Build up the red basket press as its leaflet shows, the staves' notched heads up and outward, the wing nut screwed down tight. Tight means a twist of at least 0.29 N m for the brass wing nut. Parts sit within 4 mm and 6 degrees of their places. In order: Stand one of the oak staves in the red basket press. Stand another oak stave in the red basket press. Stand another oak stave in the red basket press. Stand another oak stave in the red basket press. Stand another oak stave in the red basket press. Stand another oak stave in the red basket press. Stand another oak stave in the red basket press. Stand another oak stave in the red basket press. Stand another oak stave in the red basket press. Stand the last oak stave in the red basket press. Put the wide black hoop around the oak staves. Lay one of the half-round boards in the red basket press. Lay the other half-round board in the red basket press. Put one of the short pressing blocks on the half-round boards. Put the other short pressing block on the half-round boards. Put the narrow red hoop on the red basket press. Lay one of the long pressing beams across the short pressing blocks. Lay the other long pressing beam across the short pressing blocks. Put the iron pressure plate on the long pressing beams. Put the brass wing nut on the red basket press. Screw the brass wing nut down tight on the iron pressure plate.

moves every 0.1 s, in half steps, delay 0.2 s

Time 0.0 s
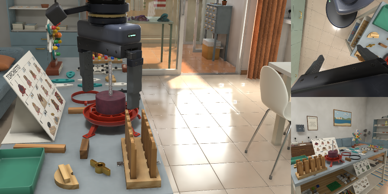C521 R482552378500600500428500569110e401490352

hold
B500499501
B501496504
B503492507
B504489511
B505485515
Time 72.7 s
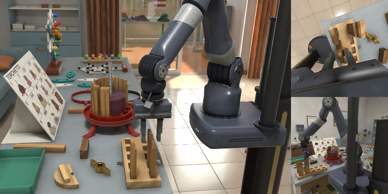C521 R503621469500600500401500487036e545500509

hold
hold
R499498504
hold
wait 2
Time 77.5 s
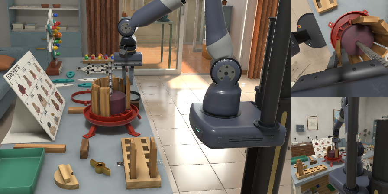C521 R482605557501600500401501487015e547494546

R502518501
R500516500
R500510500
hold
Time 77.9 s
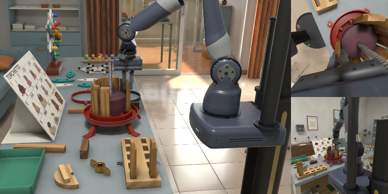C521 R482609557501600500401501487015e545495546

hold
hold
R502498501500500500521
hold
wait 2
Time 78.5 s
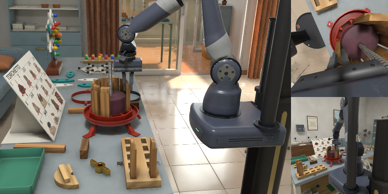C521 R482609557501600500401501487023e545495546

hold
hold
R500486500
R500464500
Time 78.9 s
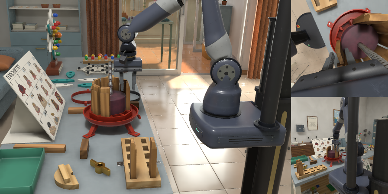C521 R482609557501600500401501487036e545495546

R502446497
R502438491
R505446468
R507462437
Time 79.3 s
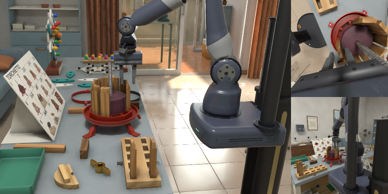C521 R482599556501600500401501487036e551492545

R511482409
R511498389
R511506379
R510512378
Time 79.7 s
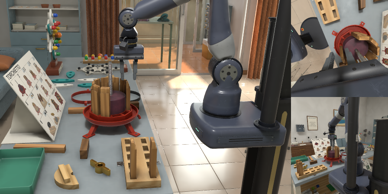C521 R484594537501600501401501487036e556491540

R511514376
R513514377
R511514379
R510514378
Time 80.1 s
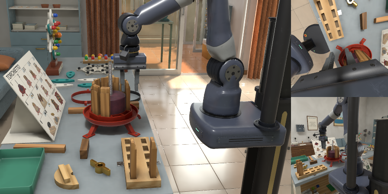C521 R486597510501600501401501487036e553492533

R510514378496500502500
R510514378
R511516376
R511520379
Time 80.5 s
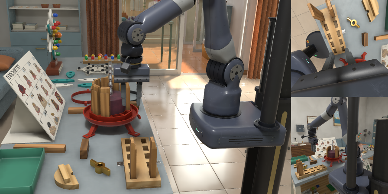C521 R488600482500600500401500487036e548496522

R511528389
R509538405
R506552431
R502564466
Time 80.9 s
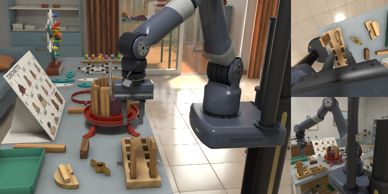C521 R490606458500600500401500487036e542502508

R500564490
R500554500
R500534503
R500514503
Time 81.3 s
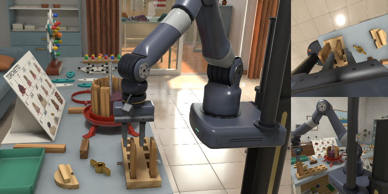C521 R490619453500600500401500487036e537508501

hold
hold
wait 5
R500498503500500500464
hold
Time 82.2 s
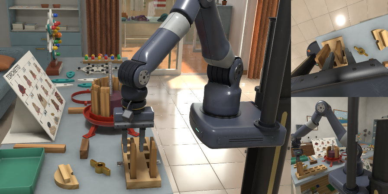C521 R490621453500600500401500487036e537509500

hold
hold
hold
hold
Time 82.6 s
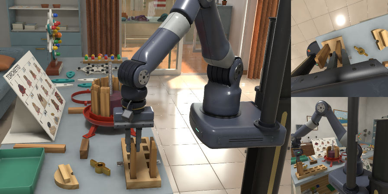C521 R490621454500600500401500487016e537509500

R502486501
R502464501
R500446513500502500500
R498442532500506500500
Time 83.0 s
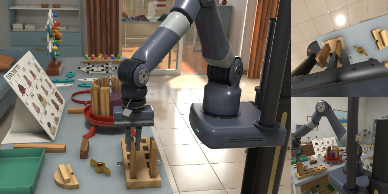C521 R490618453500600500401500487015e538507502

R495446558500510500500
R492456588500514500500
R490464609500518500500
R489470617501522498500
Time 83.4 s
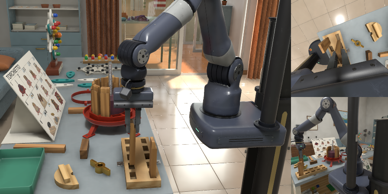C521 R489606465500600499400500494015e543500512

R487476620501524498500
R486480621500526500500
R487480623502528501500
R489480621503528500500
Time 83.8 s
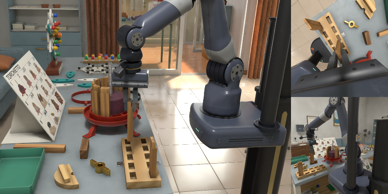C521 R486601491500600498401501513015e548495526

R487480623501528498500
R487480620501528498500
R486482621503526500500
R486486621502522501500
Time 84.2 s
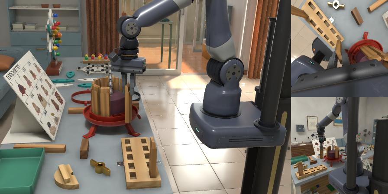C521 R484596517501600498406501533015e553492535

R488498608500518500500
R491510595501514498500
R492524568503508500500
R495534532502504501500
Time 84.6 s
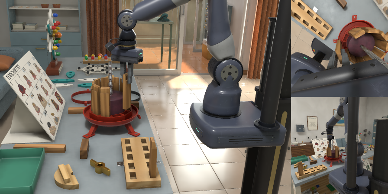C521 R481596541501600498411502546015e553492541

R499530512
hold
hold
hold
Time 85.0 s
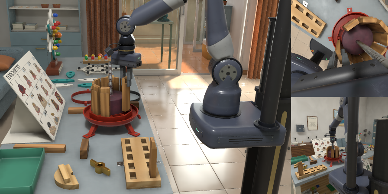C521 R481601545501600499412501548015e549493542

hold
hold
R500500500
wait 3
R498504503
R496508505
R498516503
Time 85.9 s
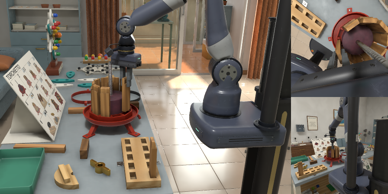C521 R481601545500600499412501548015e549493542

R500520500
R500520500
R500518500
R502518501
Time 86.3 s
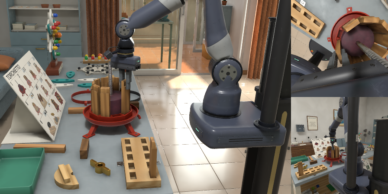C521 R480605546500600499412501548015e546494542

R502516501
R502510501
hold
hold
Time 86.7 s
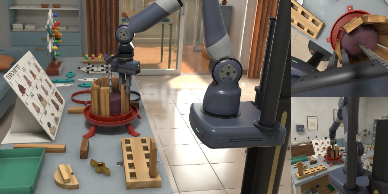C521 R480609546501600499412501548015e544495543

R500500500500500500521
hold
hold
hold
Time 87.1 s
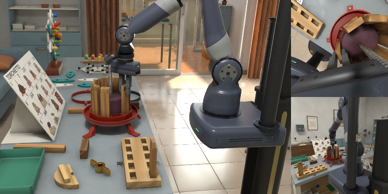C521 R480609546501600499412501548025e544495543

R502494501
R502472501
R501450498
R503438492500498500500
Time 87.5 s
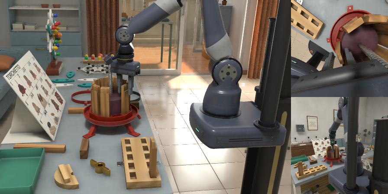C521 R480608546501600499412501548036e545494543

R506440482
R514456453500494500500
R525476420500488500500
R531494397500482500500
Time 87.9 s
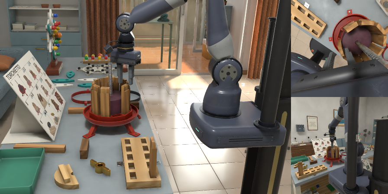C521 R481596542500600499412501547036e554492541

R536504383500478500500
R536512380500476500500
R537516376498472499500
R536518380498470499500
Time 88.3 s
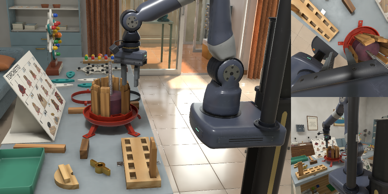C521 R487595519500600500406500533036e557491535

R536516380498470499500
R536516380498472499500
R534518379497472500500
R536520378497474500500
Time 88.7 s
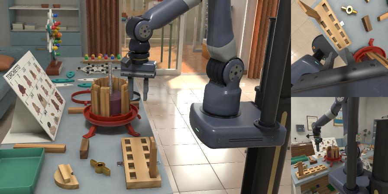C521 R495598492501600501401501512036e555493527

R534524379498476499500
R530534394498482499500
R525546413497486500500
R515558448497492500500
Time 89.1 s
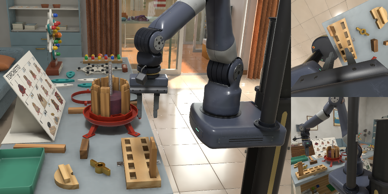C521 R502603465501600501400501493036e550497513

R506568477
R501562496
R500546500
R500524503499498502500
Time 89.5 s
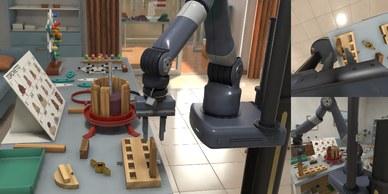C521 R505617455500600500401500488036e545503504

hold
R500500503500500500500
hold
R502498501500500500464
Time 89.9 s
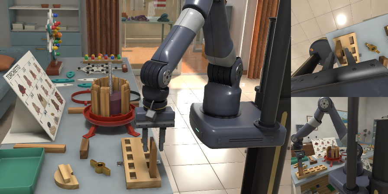C521 R505621455500600500401500487036e544504502

hold
hold
hold
hold
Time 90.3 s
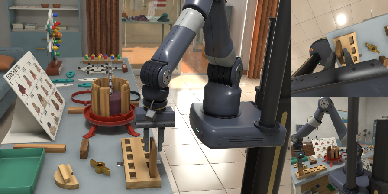C521 R505621455500600500401500487020e544504502

hold
R500496503
R500476503
R499454504
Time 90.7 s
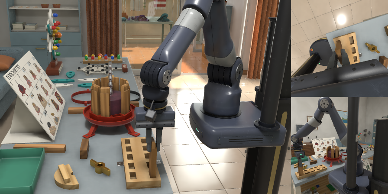C521 R505621455500600500401500487015e544504503

R494444518500506500500
R486444537500514500500
R476452563500522500500
R467458586500532500500
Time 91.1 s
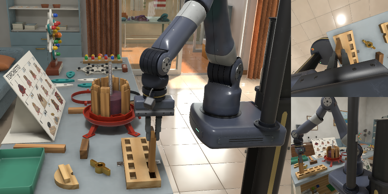C521 R503610459500600500400500492015e548499509

R460468599500540500500
R458474607501548498500
R456476611501552498500
R456478611500556500500
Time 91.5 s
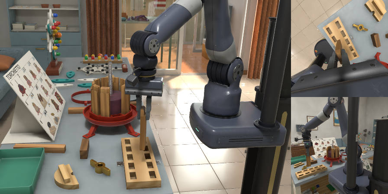C521 R495603480501600499402501522015e550495522

R457480609502556501500
R457480609502556501500
R456480611502556501500
R456480608500552500500
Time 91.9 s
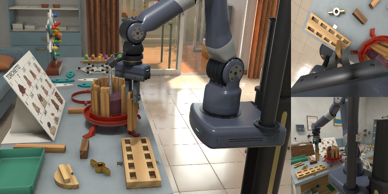C521 R486598504501600499421501561015e551493531

R457484609501548498500
R459492603503540500500
R464506591502532501500
R470518570502522501500
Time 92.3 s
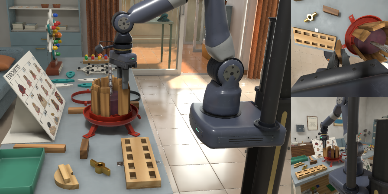C521 R477595527501600498447502585015e549493537

R482528542502512501500
R492532517502506501500
R499522504
R502506501500500500500
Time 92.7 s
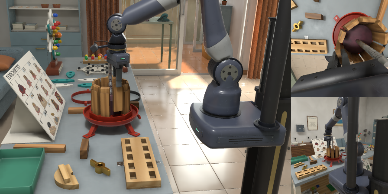C521 R472601538500600499457501590015e543495540

hold
hold
R498504503
R496510505
R499516504
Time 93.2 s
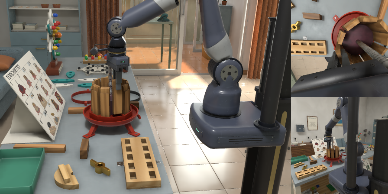C521 R472602538500600499457501590015e542495540

R500518503
R502518501
R502518501
R500518500
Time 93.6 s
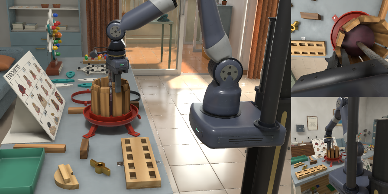C521 R472605538500600499457501590015e540496540

R500518500
hold
hold
R502500501
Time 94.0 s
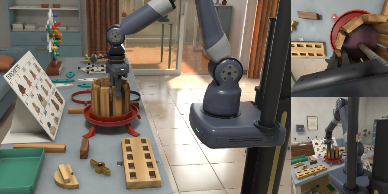C521 R472610538500600499457501590015e538497540

hold
R502500501500500500521
hold
hold
hold
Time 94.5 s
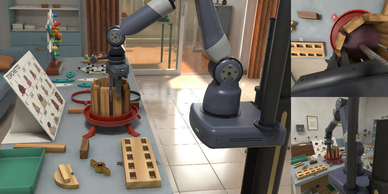C521 R472610538500600499457501590024e538497540

R500494500
R500476500
R502454501
R505436507500496500500
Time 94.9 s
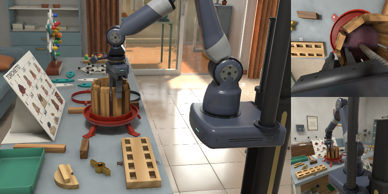C521 R472609538500600499457501590036e539497540

R509432515501494498500
R520448539502488497500
R531470568503480492500
R538494591505472491500
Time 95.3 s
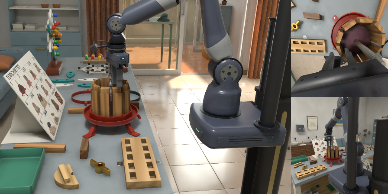C521 R473595541501600500454501589036e547494541

R538508607509464489500
R529514615511458489500
R516516622514452488500
R503516625516448490500
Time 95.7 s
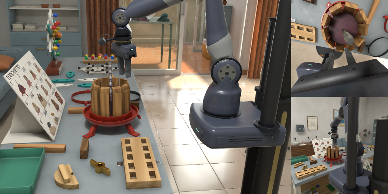C521 R481595561507600505434501576036e549493546

R495516626516446490500
R488520625519444489500
R483530622521444493500
R483548609520448498500
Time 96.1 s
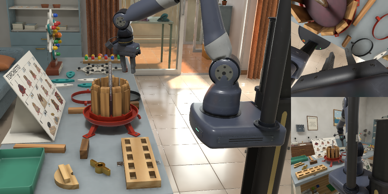C521 R482598588511598519410501544036e542496553

R484568597520450498500
R486588573518454499500
R489604550517458501500
R493600525512466501500
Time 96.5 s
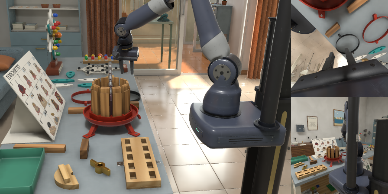C521 R479610611503594535400501507036e534502562

R494590511509476502500
R496568502506484502500
R497548498503490502500
R498522499
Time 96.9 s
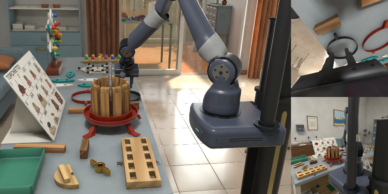C521 R478631616495591542401501485036e524510568

hold
hold
hold
R507518498500500500510
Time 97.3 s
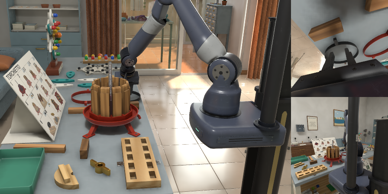C521 R477636616492590543402500482036e523512569

R510536497
R507542498
R506542499
R503534500
